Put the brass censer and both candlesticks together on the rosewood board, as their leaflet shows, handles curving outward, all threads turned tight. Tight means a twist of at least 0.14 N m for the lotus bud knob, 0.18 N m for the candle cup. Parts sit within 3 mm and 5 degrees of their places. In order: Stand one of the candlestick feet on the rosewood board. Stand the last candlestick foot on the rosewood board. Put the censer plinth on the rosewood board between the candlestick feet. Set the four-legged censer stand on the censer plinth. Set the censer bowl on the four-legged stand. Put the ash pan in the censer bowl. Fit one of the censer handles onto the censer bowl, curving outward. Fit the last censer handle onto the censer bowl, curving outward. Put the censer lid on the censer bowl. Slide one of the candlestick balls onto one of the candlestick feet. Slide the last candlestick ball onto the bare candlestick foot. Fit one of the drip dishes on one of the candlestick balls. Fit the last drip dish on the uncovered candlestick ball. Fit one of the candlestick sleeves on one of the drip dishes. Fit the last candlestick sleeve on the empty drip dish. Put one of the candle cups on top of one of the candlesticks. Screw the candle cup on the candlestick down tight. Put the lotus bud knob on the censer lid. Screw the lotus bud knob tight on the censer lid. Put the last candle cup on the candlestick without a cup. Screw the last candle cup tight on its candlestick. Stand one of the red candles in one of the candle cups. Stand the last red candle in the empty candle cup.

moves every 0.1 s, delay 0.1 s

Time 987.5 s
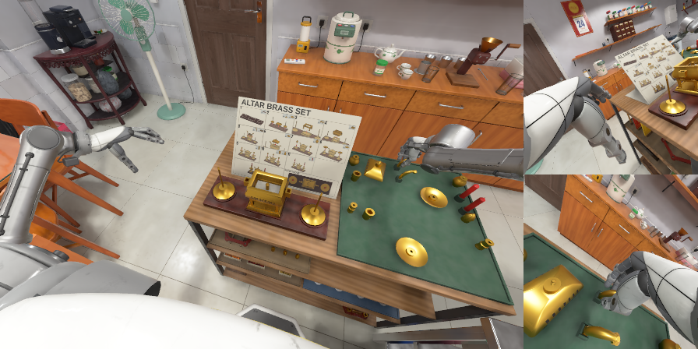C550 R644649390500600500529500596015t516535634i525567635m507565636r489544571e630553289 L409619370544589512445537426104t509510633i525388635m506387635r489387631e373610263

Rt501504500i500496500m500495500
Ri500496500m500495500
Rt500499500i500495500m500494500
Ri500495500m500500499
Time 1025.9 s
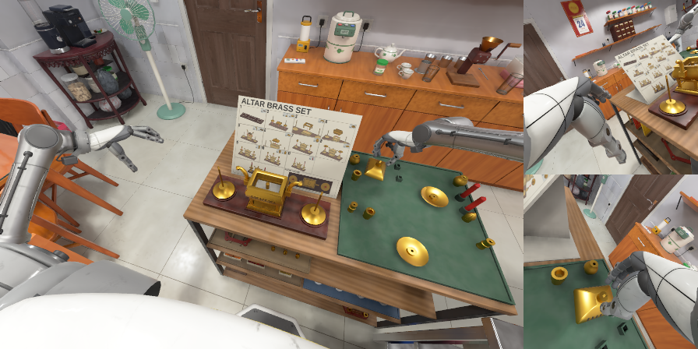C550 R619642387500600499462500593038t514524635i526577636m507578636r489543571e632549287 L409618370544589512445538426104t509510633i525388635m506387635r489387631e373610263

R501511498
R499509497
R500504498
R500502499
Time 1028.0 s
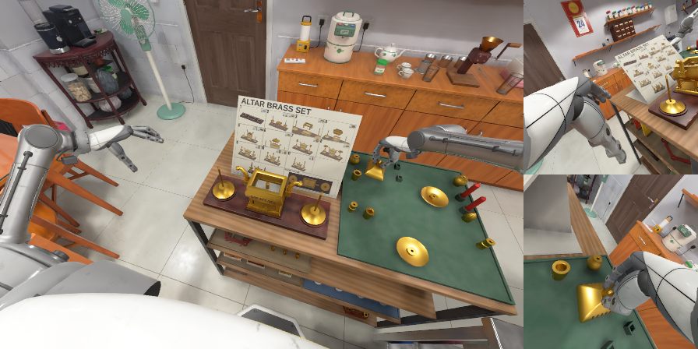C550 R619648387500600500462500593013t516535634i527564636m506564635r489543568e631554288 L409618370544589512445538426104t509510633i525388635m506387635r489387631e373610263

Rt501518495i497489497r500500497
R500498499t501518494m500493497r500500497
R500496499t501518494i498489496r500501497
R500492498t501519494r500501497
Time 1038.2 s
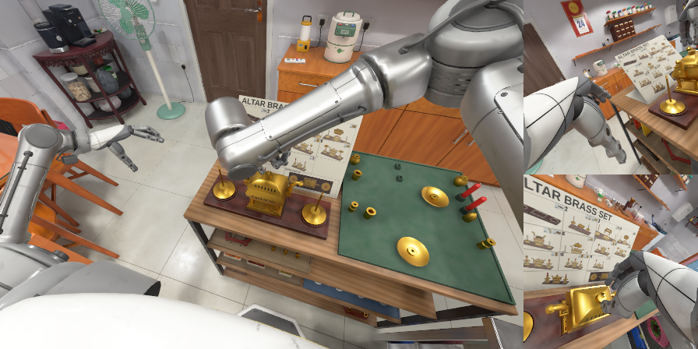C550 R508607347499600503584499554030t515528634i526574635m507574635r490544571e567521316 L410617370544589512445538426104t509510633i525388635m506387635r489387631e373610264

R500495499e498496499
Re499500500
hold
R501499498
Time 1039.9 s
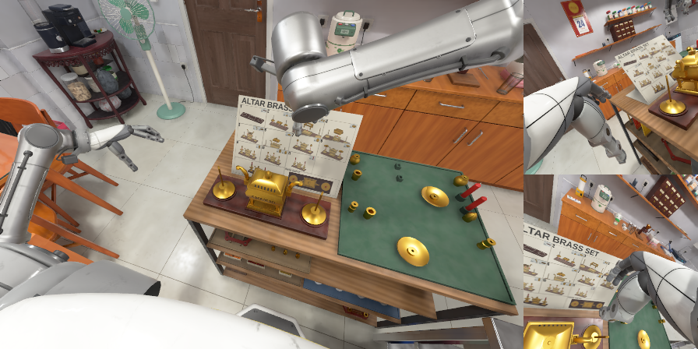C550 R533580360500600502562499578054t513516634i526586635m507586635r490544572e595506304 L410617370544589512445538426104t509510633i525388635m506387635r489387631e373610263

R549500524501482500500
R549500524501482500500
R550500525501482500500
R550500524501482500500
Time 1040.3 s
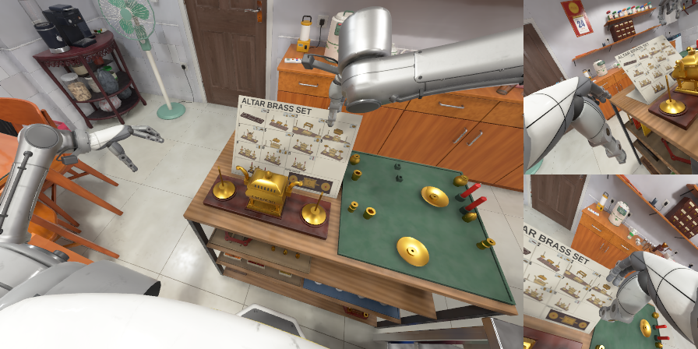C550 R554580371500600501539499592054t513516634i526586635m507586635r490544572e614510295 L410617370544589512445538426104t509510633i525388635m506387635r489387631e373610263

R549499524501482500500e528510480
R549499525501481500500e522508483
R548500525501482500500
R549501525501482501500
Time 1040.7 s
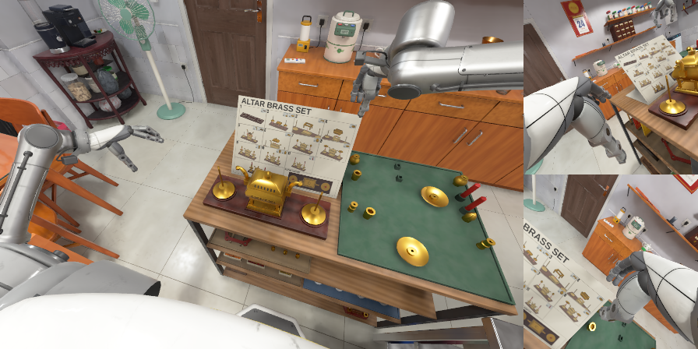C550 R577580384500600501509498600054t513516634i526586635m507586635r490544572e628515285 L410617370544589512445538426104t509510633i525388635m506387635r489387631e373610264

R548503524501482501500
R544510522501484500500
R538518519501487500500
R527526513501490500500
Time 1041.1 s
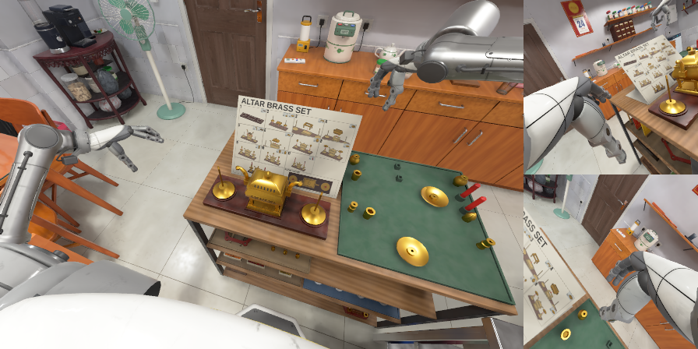C550 R593583392500600501487499599054t513516634i526586635m507586635r490544572e630519284 L410617370544589512445538426104t509510633i525388635m506387635r489387631e373610264

R518531508501494500500e499520507
R509535503501497500500e498520508
R504537501e498520507
R501537499
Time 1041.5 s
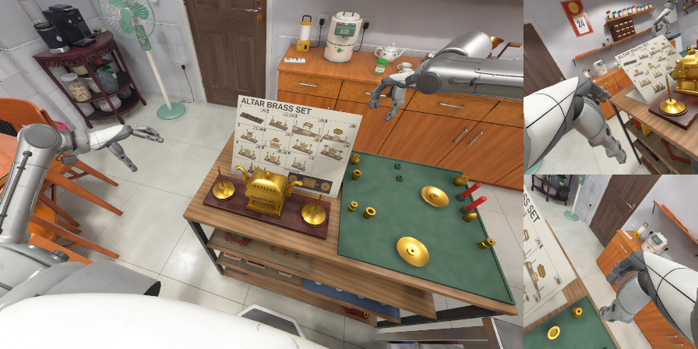C550 R600597396499600502479498598054t513516634i526586635m507586635r490544572e631527286 L409617370544589512445537426104t509510633i525388635m506387635r489387631e372610263

R501537498500500500500
R500538498
R500537499
R500536499
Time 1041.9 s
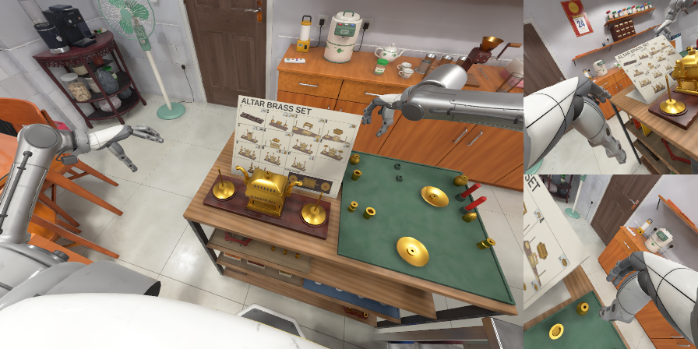C550 R600613396499600501479499598054t513516634i526586635m507586635r490544572e630536288 L410617370544589512445537426104t509510633i525388635m506387635r489387631e373610263

R500534499
R501527498e496516506
R501519498
R501510498
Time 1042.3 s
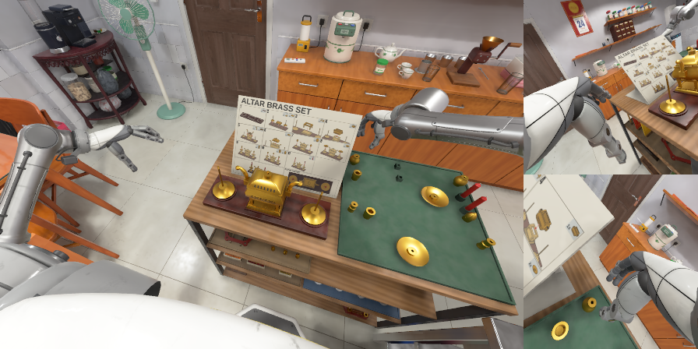C550 R600627396499600501479498598054t513516634i526586635m507586635r490544572e629545290 L410617370544589512445537426104t509510633i525388635m506387635r489387631e372610263

R500504498
hold
hold
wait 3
R500509499
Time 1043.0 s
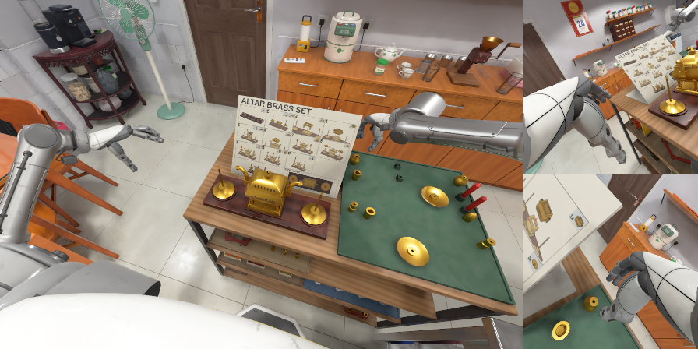C550 R600629396499600502479498598054t513516634i526586635m507586635r490544572e629547290 L410617370544589512445537426104t509510633i525388635m506387635r489387631e373610263

R499519500
R499526500
R500527500
R501528499
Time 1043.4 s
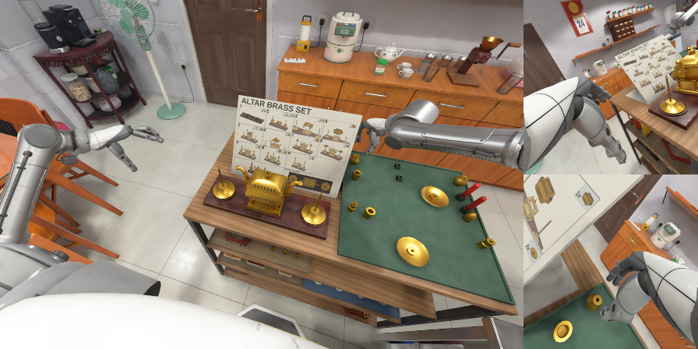C550 R600636397499600502479498598054t513516634i526586635m507586635r490544572e627552292 L410617370544589512445537426104t509510633i525388635m506387635r489387631e373610263

R500527499
R500524498
R500521498e492514504
R501516499e492509504
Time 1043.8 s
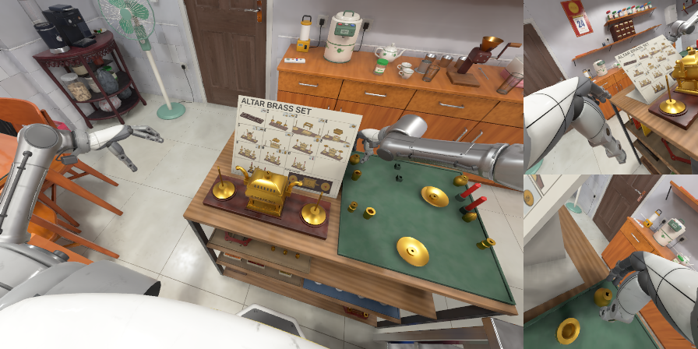C550 R600647397499600501479499598054t513516634i526586635m507586635r490544572e625560293 L410617370544589512445537426104t509510633i525388635m506387635r489387631e373610263

R500512498
R501507498
R500503498
R500500499
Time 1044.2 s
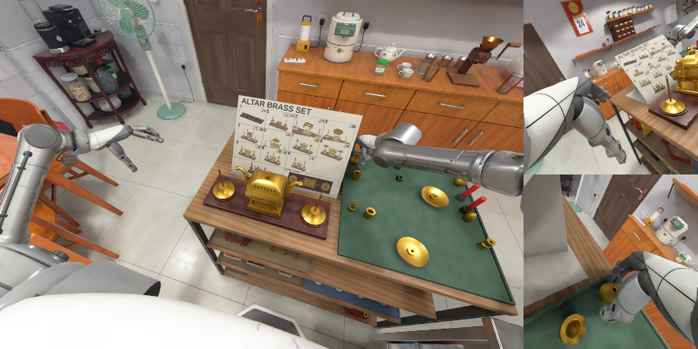C550 R600654397499600502479498598054t513516634i526586635m507586635r490544572e623564294 L410617370544589512445537426104t509510633i525388635m506387635r489387631e373610263

hold
hold
R500499498t500503500i500498500m500498500
Rt501506500i500495500m500495500
Ri500495500
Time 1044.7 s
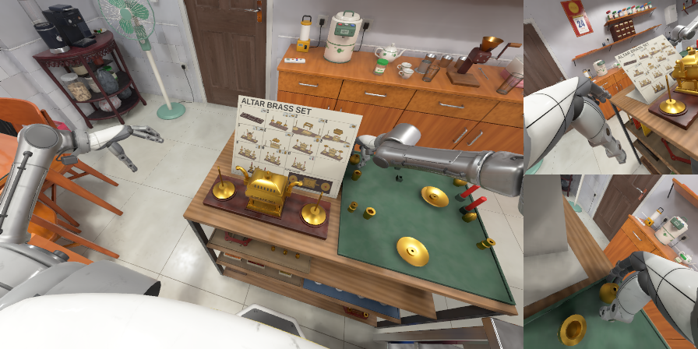C550 R600654397499600502479498598051t513517634i526585635m507585635r490544572e623564294 L410617370544589512445537426104t509510633i525388635m506387635r489387631e373610263

Rt501504500i500495500m500495500
Rt501504500i500495500m500495500
Ri500495500m500495500
Rt501503500i500495500m500495500
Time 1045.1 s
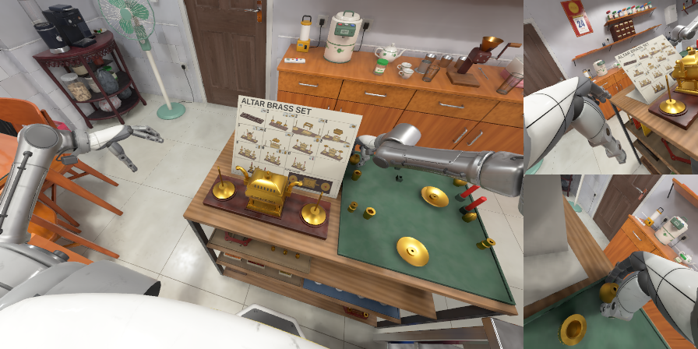C550 R600654397499600502479498598037t514524634i526577636m507577635r490544572e623564294 L410617370544589512445537426104t509510633i525388635m506387635r489387631e373610263

Rt501503500i500495500m500495500
Rt501504500i500495500m500495500
Rt500499500i500499500m500499500
Rt500504499i499498499m500498499r500500499
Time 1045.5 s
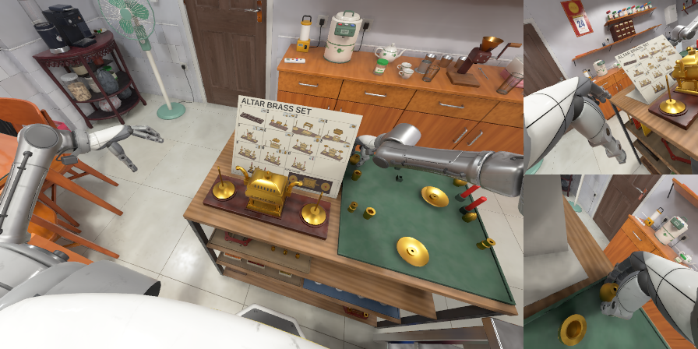C550 R600654397499600502479498598032t514525634i526573636m507574636r490544572e623564294 L410617370544589512445537426104t509510633i525388635m506387635r489387631e373610263

Rt501510498i499495498m499496498r500500497
Rt501515497i499493498m499494498
R500497498t501514497r500500497
R500494498t501514497i499493499m500493498r500500497
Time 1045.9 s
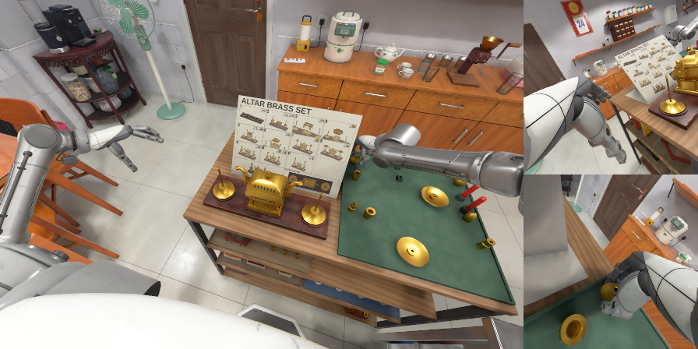C550 R600654397499600502479498598030t515527634i526573635m506573635r490544569e623564294 L410617370544589512445537426104t509510633i525388635m506387635r489387631e373610263

R500487498t501514497m500492498r500500497
R500481498t500514497r500500497
R501472498t500515497i499492498r500500497
R500466498t500515496r500501497
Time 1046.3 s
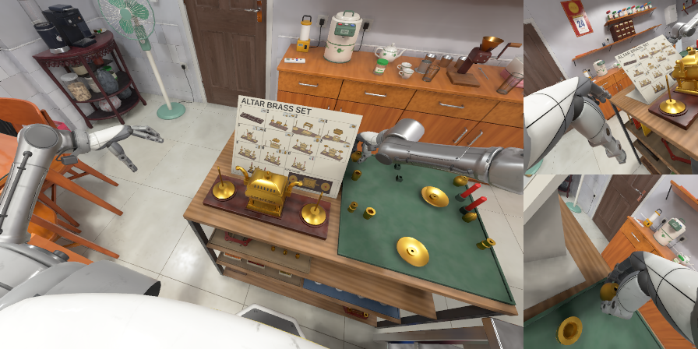C550 R600648397499600502479498598029t515527634i526572635m506573635r490544565e624561293 L410617370544589512445537426104t509510633i525388635m506387635r489387631e373610263

R500461498t500515496r500501497
R500463498t500515496i499493498
R501470498t500514496r500501498e502479500
R500479498t500514496e499484503
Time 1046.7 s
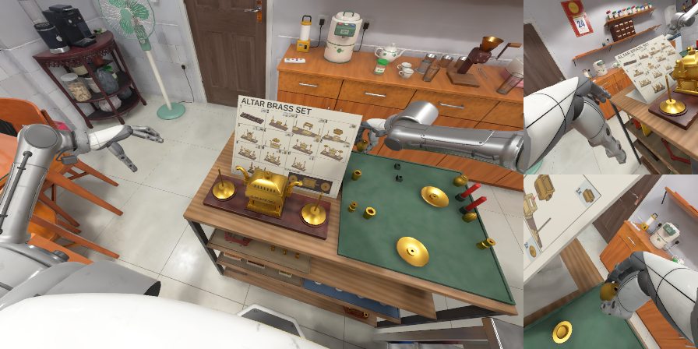C550 R600632397499600502479498598029t515527634i526572635m506573635r490545561e628550291 L410617370544589512445538426104t509510633i525388635m506387635r489387631e373610263

R500487498t500514496r499501499
R500493499t500514497r499501499
Rt500514497
Rt500514497
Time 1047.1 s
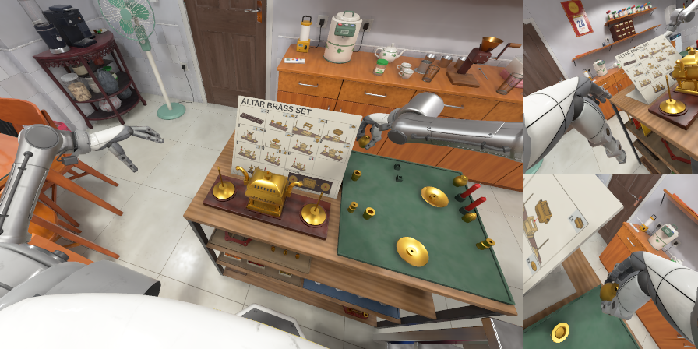C550 R600629397499600502479498598029t515527634i526572635m506573635r489546560e628547291 L410618370544589512445537426104t509510633i525388635m506387635r489387631e373610263

Rt500515496m500493497
Rt500515496
Rt499515496
Rt499515497
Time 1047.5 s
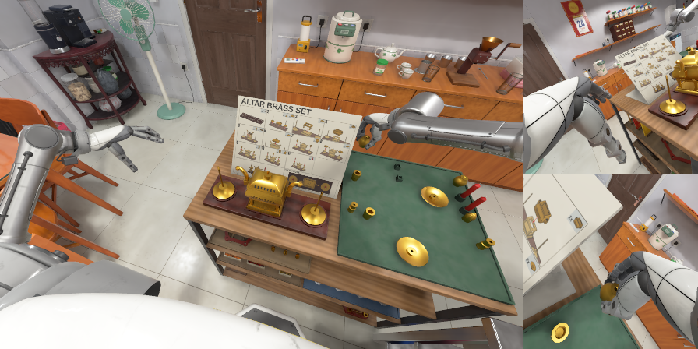C550 R600629397499600502479498598029t515527634i526572635m506573635r489546560e628547291 L410618370544589512445537426104t509510633i525388635m506387635r489387631e373610263

R500497498t499514497
R500487498t499514497
R500475498t499515497
R500461498t499515497
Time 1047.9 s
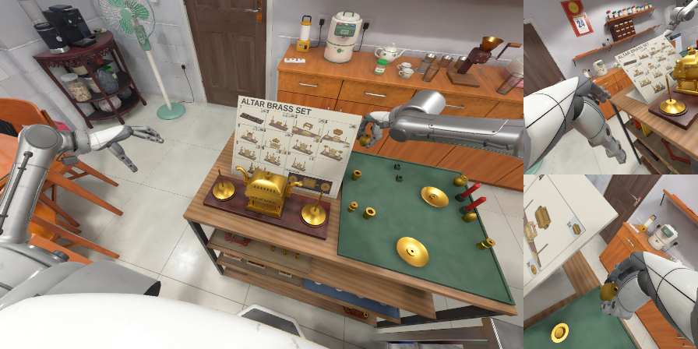C550 R600626397499600502479498598029t515527634i526572635m506573635r489546560e628546291 L409618370544589512445537426104t509510633i525388635m506387635r489387631e373610263

R500451498t499515497
R500445498t499515496e500468496
R500443498t499515496e498467497
R498443497t499515496e497470497
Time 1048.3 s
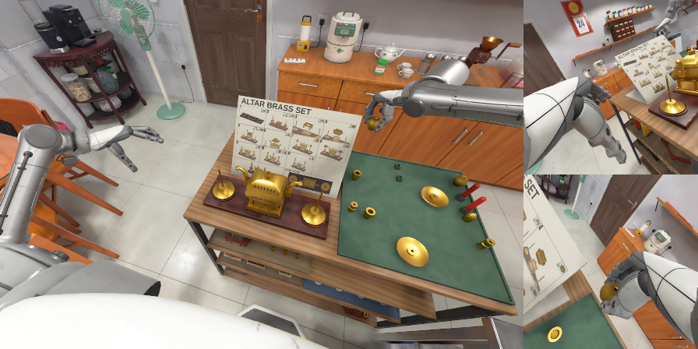C550 R599605397499600502479498598029t515527634i526572635m506573635r489546560e630535288 L409618370544589512445537426104t509510633i525388635m506387635r489387631e373610263

R494444496t499515496e496472497
R483451493500501500500t499515496e495475498
R470458490t498515496e493477500
R458474487499502499500t498515496e489481504
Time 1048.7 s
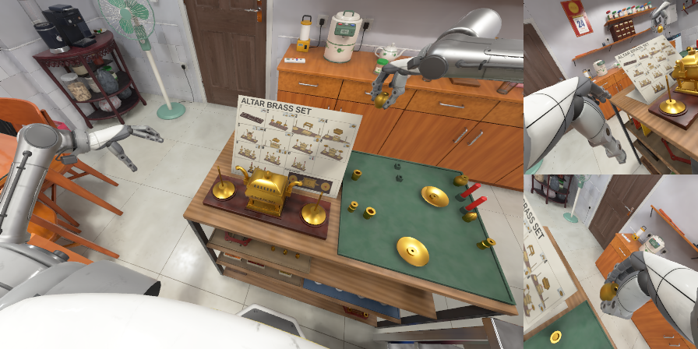C550 R594584395499600503480497598029t515527634i526572635m506573635r489546560e629522286 L409617370544589512445537426104t509510633i525388635m506387635r489387631e372610263

R450486485499502499500t498515497e487486508
R447495484499502500500t498514497e486491510
R448498484500502500500t498515496e485494512
R448500484500502500500t498515496e483495514
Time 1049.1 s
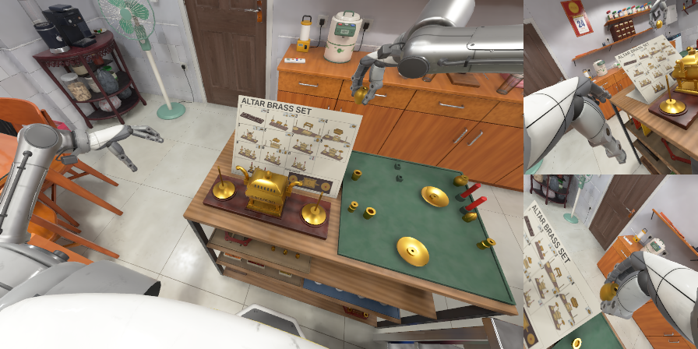C550 R573578389501600502483499598029t515527634i526572635m506573635r489546560e625515287 L410617370544589512445537426104t509510633i525388635m506387635r489387631e373609263

R448499483t498515496e480495516
R447499483499501500500t498515496
R447500483499502500500t498515496
R447499484t498515496
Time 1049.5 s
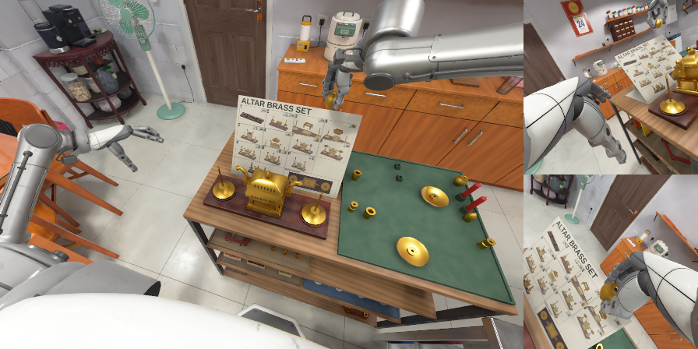C550 R548579382501600501486499599029t515527634i526572635m506573635r489546560e615512295 L410617370544589512445537426104t509510633i525388635m506387635r489387631e373610263

R447499484500502500500t498515496e469495519
R448499484500502500500t498515496e465494519
R447499483500502500500t497515496
R447499483t497515496
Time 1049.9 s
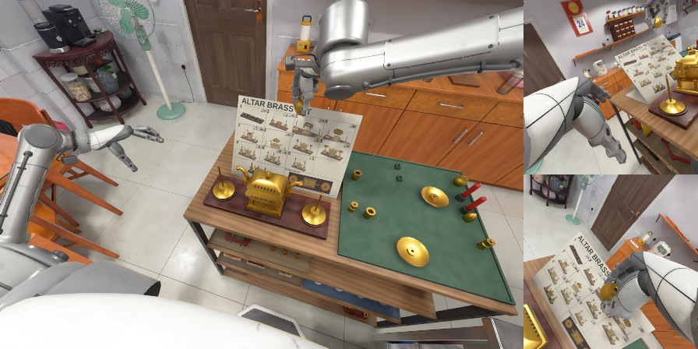C550 R528579377501600501489500599029t515527634i526572635m506573635r489546560e606510301 L410617370544589512445537426104t509510633i525388635m506387635r489387631e373610263

R448499483500502500500t497515496
R448498484499502499500t497515496e456496515
R448498484499502499500t497515496e453495513
R447499483500502500500t497515496e452496511
